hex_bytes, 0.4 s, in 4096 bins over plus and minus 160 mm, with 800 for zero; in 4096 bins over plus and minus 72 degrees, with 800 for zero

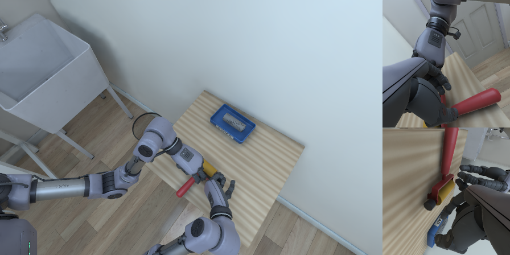R 75 732 159, 61 45 66, -77 14 62, 16, tips 15 24 125, 22 68 126, 5 43 74, -11 40 66, -27 38 59. L -47 740 175, 11 98 -17, -80 19 56, 35, tips 15 -22 124, 23 -72 125, 5 -72 125, -11 -40 67, -27 -37 60. Base. Camera 802, -6 89 45, 100 7 0

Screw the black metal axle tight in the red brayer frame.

7B880F8147E56D66C2D5080080080080080080080080080080080080080080080084480385081A7B78B0A2F800800800800800800800800800800800800800800800800800800
